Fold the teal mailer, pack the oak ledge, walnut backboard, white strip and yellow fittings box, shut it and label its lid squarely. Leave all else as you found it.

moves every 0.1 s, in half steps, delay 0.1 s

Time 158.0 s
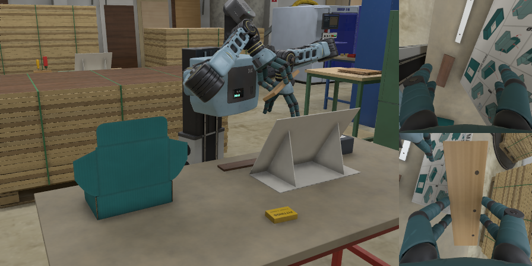C516 R570551579559579486557446438051t519467631i519534631m481534631r481467631e502543530 L583588625502600504574501432112t519566631i519434631m481434631r481566631e638528674

hold
hold
B499498499
B496493496
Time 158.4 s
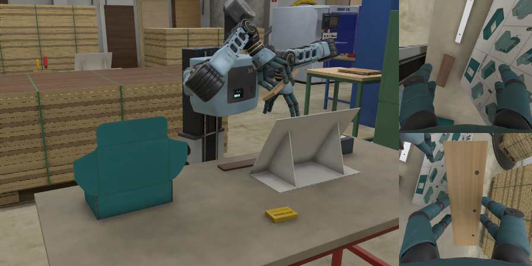C516 R570551580560579486556446438051t519467631i519534631m481534631r481467631e502543530 L583588625502600504574501432112t519566631i519434631m481434631r481566631e638528674

B490485492
B485477488
B480469483
R488498497 B475462479
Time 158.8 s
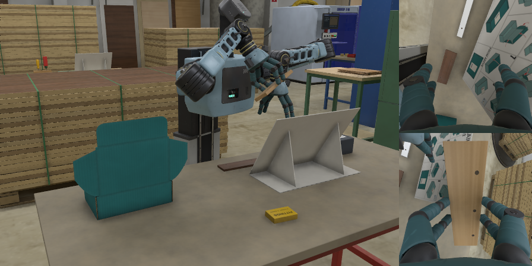C516 R557551576559579484554446436051t519467631i519534631m481534631r481467631e487543528 L572588621502600503571501430112t519566631i519434631m481434631r481566631e629528667

B471456476
B468451473
B465446471
B462443469
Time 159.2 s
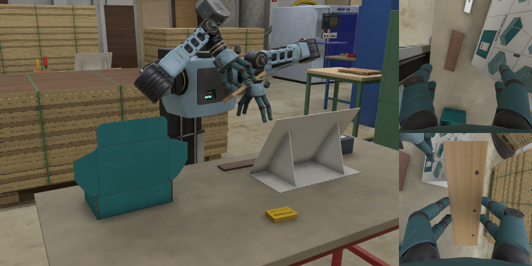C516 R528551568558579479549446432051t519467631i519534631m481534631r481467631e454543526 L546588612502600503566501425112t519566631i519434631m481434631r481566631e606528653

B460441468
B460440467
B460440467
B461442468
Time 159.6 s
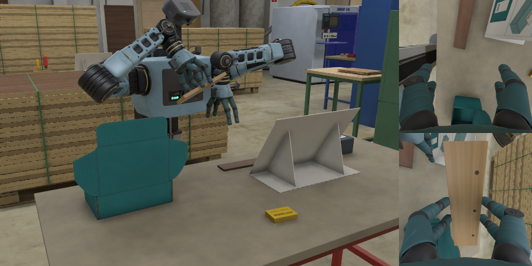C516 R494551562556579474543446428051t519467631i519534631m481534631r481467631e423543526 L516588604503600503559501419112t519566631i519434631m481434631r481566631e584528642

B462444469
B465447471
B468451473
B471457476
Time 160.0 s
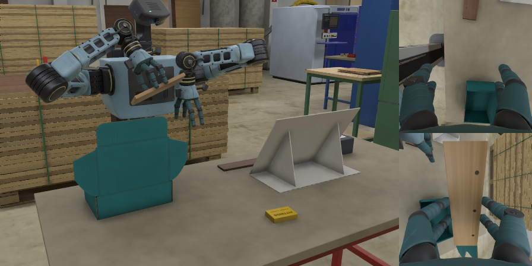C516 R455551558553579469536446424051t519467631i519534631m481534631r481467631e376543530 L481588598503600503551501414112t519566631i519434631m481434631r481566631e549528629

B475463480
B480470484
B486477488
B491485492
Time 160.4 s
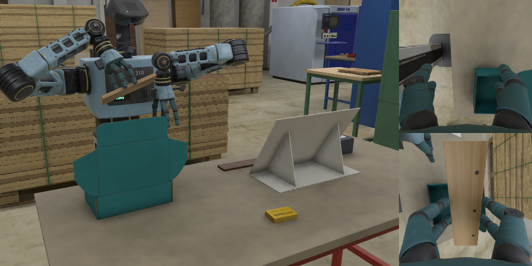C516 R435551558552579467532446422051t519467631i519534631m481534631r481467631e355543534 L463588597504600503547501412112t519566631i519434631m481434631r481566631e532528624

hold
hold
hold
hold
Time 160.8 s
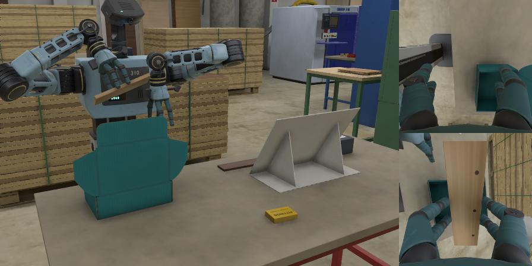C516 R433551558551579466532446422051t519467631i519534631m481534631r481467631e353543535 L461588596503600503546501411112t519566631i519434631m481434631r481566631e530528623

hold
R494498504
hold
hold
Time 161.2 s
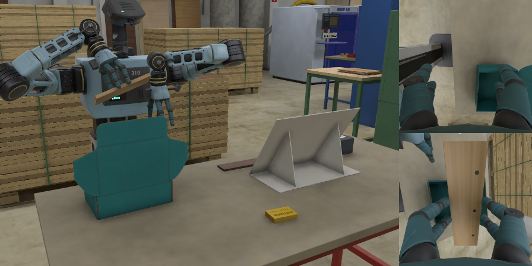C516 R433551558552579466532446422051t519467631i519534631m481534631r481467631e353543535 L461588597503600503546501411112t519566631i519434631m481434631r481566631e530528623

hold
R500516500504500506500 L501500503492500503500t500489500i500511500m500511500r500489500
R498536499509500513500e493504501 L504500502487500505500t500496501i500506502m500506502r500494502
R496572494517500525500e491512500 L522506490479500508500t500488503i500519504m500519504r500481504
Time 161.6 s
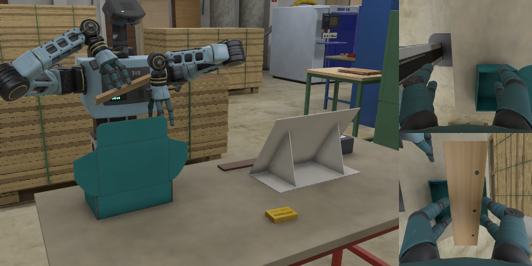C516 R433552558550580467533447422051t519467631i519534631m481534631r481467631e353543535 L461588596503600501546500411106t519561632i519438631m481439631r481562632e530528623

R498604490524502538500e502522496 L549512476479500508500t500496499i500503499m500504499r500497499
R499636484531502547500e514540493 L588526464487500505500t500498499i500500498m500500498r500500498
R500660480536502555500 L622536466498502499500t500501498i500497497m500497497r500504497
R500674476536502555500 L643546496506502496500t500498500i500502500m500502500r500498500
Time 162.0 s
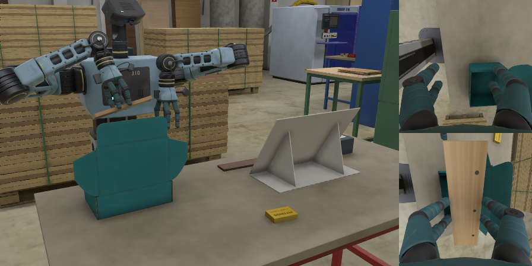C516 R433569556533592479541466415051t519467631i519534631m481534631r481467631e353546534 L470591592499600491546493412095t519556632i519444632m481445632r481556632e536532633

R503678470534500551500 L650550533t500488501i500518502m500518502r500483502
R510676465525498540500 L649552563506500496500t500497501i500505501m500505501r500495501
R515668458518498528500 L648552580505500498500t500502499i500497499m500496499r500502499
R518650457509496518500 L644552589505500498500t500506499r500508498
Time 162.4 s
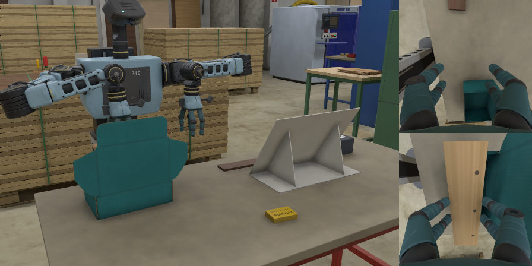C516 R434601550504600498547496412051t519467631i519534631m481534631r481467631e359560534 L497600598499600495545496411084t519551632i519451633m481452633r481549633e542546662

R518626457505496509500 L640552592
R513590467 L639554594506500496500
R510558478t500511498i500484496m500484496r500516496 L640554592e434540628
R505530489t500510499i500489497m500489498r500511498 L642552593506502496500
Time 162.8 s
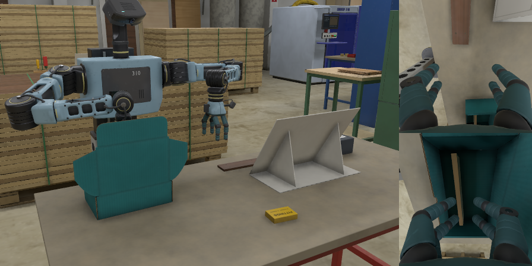C516 R436617545500600501548501412027t519477629i519520629m481519628r481482628e361566534 L517607610499600496545497411093t519555631i519445631m481445631r481554631e536552684

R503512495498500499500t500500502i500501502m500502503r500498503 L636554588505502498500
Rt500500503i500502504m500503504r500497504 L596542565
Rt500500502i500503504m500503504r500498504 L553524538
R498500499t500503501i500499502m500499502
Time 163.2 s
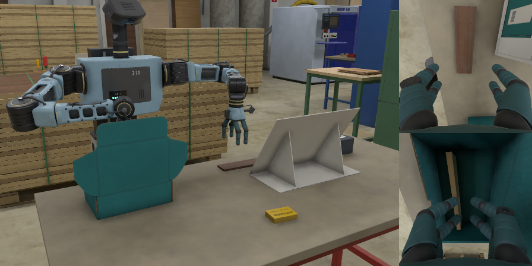C516 R437620544500600500548500412020t519481631i519517631m481517630r481484630e361568535 L537616623498600499544499410093t519555631i519445631m481445631r481555631e526557699

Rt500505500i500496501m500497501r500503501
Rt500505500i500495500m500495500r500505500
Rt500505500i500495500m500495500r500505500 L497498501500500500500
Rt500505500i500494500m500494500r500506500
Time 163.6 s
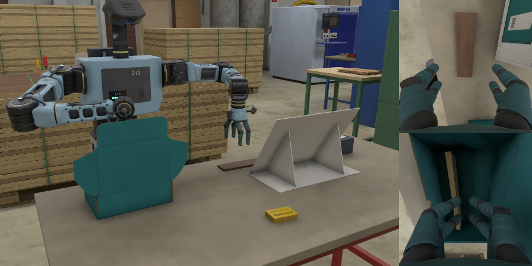C516 R437620544500600500548500412010t519487631i519513631m481513631r481488631e361568535 L538616623499600499544500410093t519555631i519445631m481445631r481555631e526557700

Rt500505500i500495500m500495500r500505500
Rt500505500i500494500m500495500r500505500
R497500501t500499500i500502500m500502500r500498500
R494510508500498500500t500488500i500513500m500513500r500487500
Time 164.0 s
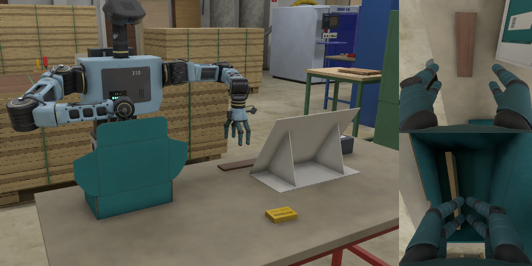C516 R437620544500600500548500412000t519491631i519508631m481508631r481492631e361568535 L538616623499600499544500410093t519555631i519445631m481445631r481555631e526557699

R489522515500496500500
R485536524500494500500
R481544526500492500500
R485548522
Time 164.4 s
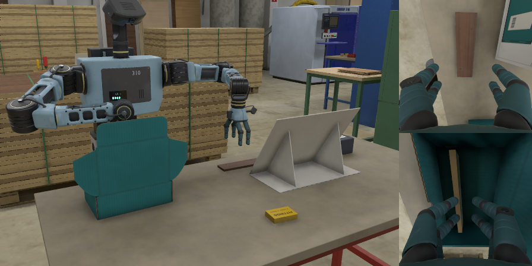C516 R436625546500600500551500414025t519479631i519521631m481521631r481480631e360570535 L538616623499600499544500410093t519555631i519445631m481445631r481555631e526557699

R489548515
R496542505
R498536499
R503528495
